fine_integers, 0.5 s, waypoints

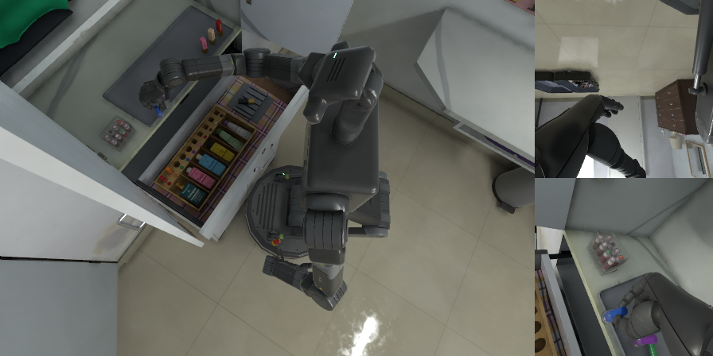R 637 -206 803, 1 -1 -100, 99 16 1, 3, tips 15 33 124, 16 59 125, 7 44 68, -10 40 61, -21 40 55. L -105 310 556, -92 -21 34, 40 -45 80, 96, tips 15 12 123, 21 -106 124, 4 -106 125, -13 -107 122, -28 -104 102. Base. Camera 221 334 1815, -4 -30 -95, -99 -11 7
63688,-20614,80254,20273,23886,7,299,1543,3330,12386,1639,5853,12498,680,4405,6837,-951,4004,6078,-2103,3984,5512,-10485,30987,55587,13031,-5347,-16291,9600,1509,1199,12309,2108,-10570,12422,399,-10625,12528,-1253,-10686,12156,-2815,-10441,10220,0,0,0

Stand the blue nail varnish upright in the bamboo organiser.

58543,-13239,72404,20354,23957,-27,0,1715,4921,11848,1875,4288,11881,684,4411,6361,-950,4100,5735,-2132,4134,5140,-10502,31011,55571,13029,-5356,-16283,9600,1509,1199,12309,2108,-10570,12422,399,-10625,12528,-1253,-10686,12156,-2815,-10441,10220,-2,-3,0
